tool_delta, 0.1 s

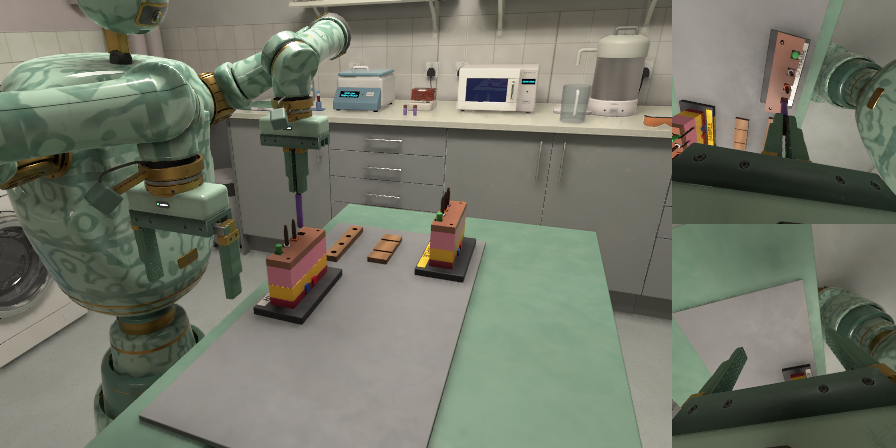R -188 281 505, 0 100 0, -92 0 39, 110. L -77 258 793, 0 100 0, -92 0 39, 6. Base. Camera 468, -1 39 92, 100 3 0

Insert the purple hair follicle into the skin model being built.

R500500500500500500501 L498501505500500500494 B500500500
